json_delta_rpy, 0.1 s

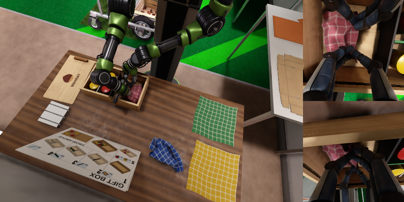R 442 -134 59, -25 -1 -97, 5 -100 0, 0, tips 0 -4 146, 12 8 147, -12 3 146. L 367 -138 59, 29 2 -96, 4 -100 0, 0, tips 0 4 146, 12 -8 148, -12 -9 147. Base. Camera 772 98 813, -41 -8 -91, -33 94 7

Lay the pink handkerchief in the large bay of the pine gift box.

{"right": {"position": {"x": 0.3, "y": -1.9, "z": -1.4}}, "left": {"position": {"x": 0.2, "y": -2.5, "z": -1.3}}}
